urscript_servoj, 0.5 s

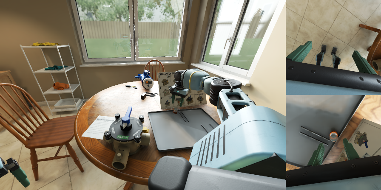R joints -36 97 58 47 98 -85 -120, 367 -790 849, 0 -1 -100, 99 -13 1, 51. L joints 126 14 -85 84 94 -97 70, 538 30 928, 0 0 -100, 0 -100 0, 110. Torso joints 339. Base. Head -56 27. Camera 188 -76 1269, 50 -74 -45, -83 -56 0
servoj([-0.6266, 1.6852, 1.0209, 0.8230, 1.7111, -1.4748, -2.0964]) # right
rq_move(136) # right
servoj([2.2037, 0.2518, -1.4838, 1.4605, 1.6355, -1.6846, 1.2166]) # left
rq_move(0) # left
set_torso([0.339])
set_base([0.000, 0.000, 0.0000])
set_head([-0.9783, 0.4705])

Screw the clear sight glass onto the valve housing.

servoj([-0.7650, 1.7185, 0.9575, 0.7890, 1.8577, -1.3350, -2.1232]) # right
rq_move(148) # right
set_head([-0.9789, 0.4681])
